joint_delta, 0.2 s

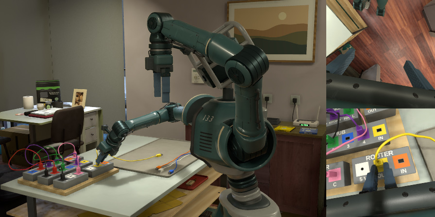R joints 41 81 -52 110 -138 73 80, 465 -503 80, 44 -43 -79, -70 -72 0, 14. L joints 163 37 -115 95 -33 109 -125, 304 178 471, 0 0 -100, 0 100 0, 110. Torso joints 427. Base. Camera 533 1310 633, -20 -97 -17, -98 20 -1

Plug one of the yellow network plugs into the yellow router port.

R488486492477499484497486 L497495500496500499499500 B500500500
